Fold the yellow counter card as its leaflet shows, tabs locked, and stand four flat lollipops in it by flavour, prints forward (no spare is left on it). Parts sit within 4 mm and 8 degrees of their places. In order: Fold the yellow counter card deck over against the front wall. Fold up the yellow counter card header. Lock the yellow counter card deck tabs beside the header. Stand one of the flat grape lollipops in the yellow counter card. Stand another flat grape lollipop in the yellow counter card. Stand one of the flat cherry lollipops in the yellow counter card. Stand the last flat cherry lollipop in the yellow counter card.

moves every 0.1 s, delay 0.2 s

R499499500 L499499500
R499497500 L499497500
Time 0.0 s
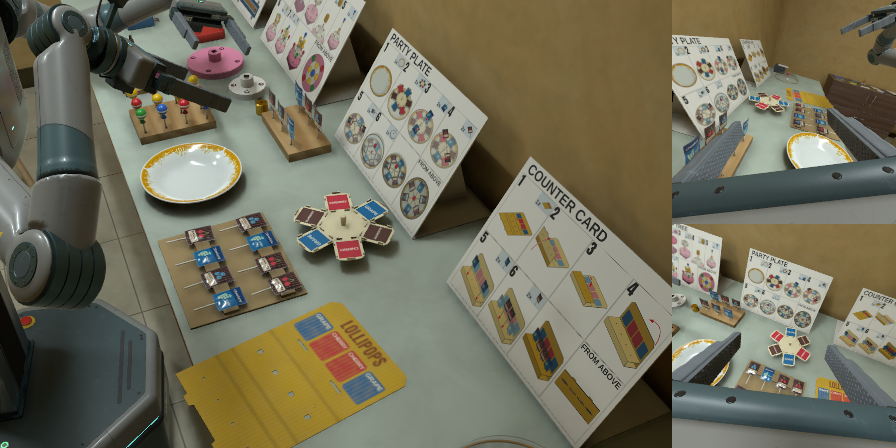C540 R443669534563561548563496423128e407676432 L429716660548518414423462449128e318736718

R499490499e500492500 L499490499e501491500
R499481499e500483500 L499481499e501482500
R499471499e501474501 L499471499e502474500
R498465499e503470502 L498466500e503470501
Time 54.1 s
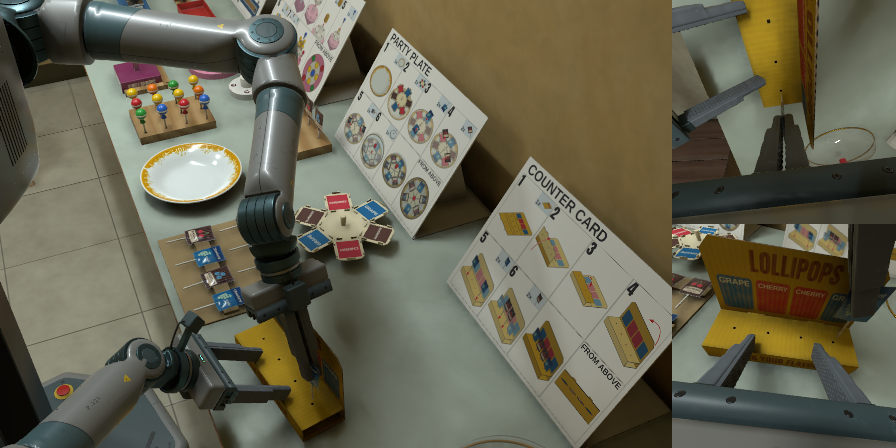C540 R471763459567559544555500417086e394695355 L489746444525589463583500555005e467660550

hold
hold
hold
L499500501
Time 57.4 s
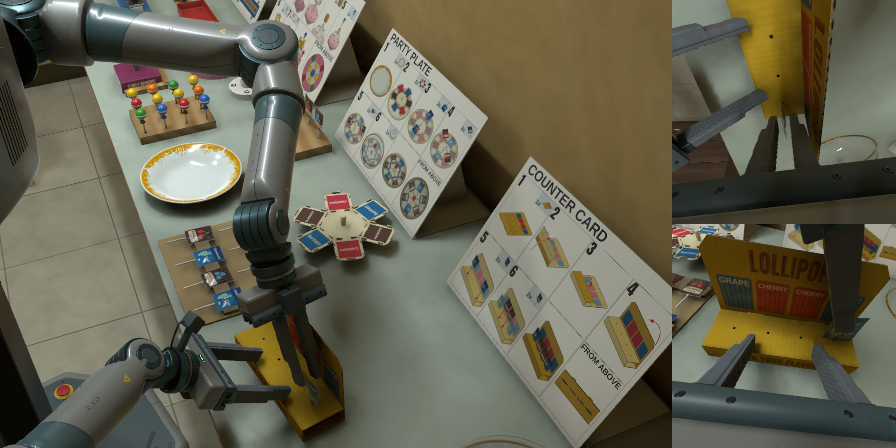C540 R471763459567559544555500417086e394695355 L486750448525589462583500555018e467663553

L468476552
L464489559500501500503
L462498563500502501500
L461501565
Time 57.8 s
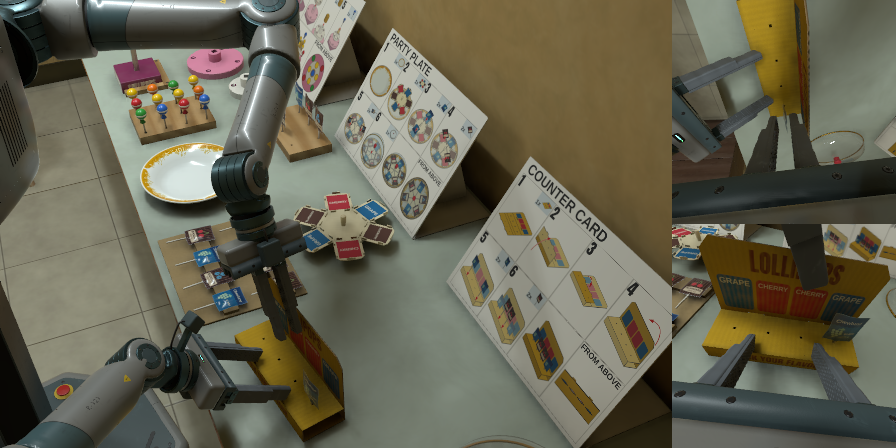C540 R471763459567559545555500417086e394695355 L478738461526589462584499555018e468654566

L463503566501502501500e488499561
L467504568
L474503570501502501500
L481503573501502501500
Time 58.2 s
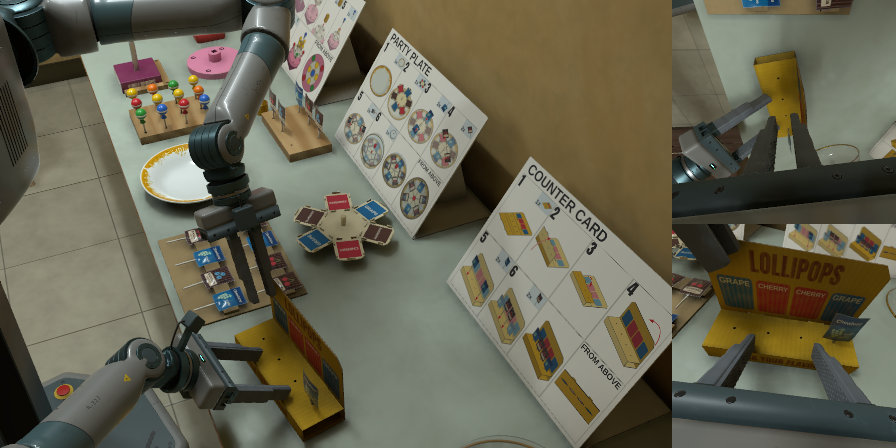C540 R471763459567559544555500417086e394695355 L466738481525589461585500553021e465654585

L490502574e467495575
L497502575501502501500e459491575
L502501574e455488572
L504501574501502501503e449489571
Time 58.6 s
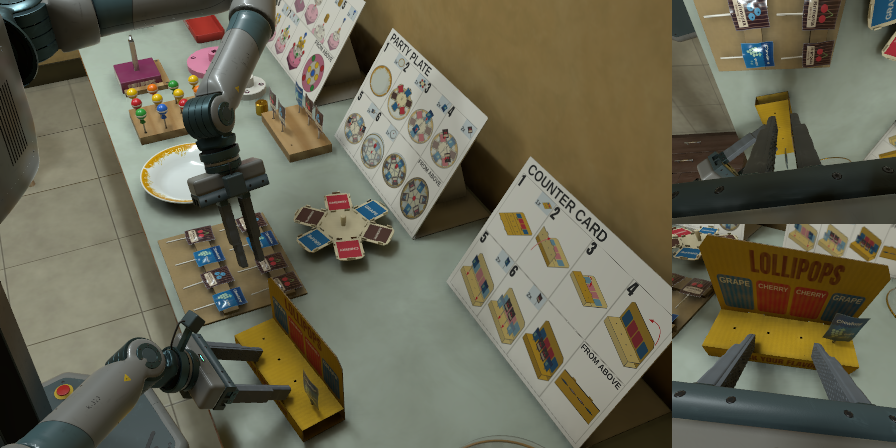C540 R471763459567560544555500417086e394695355 L460739504524589461586500552021e456654607

L505500573e445489567
L505501574
L506501574501501500500
L506501573
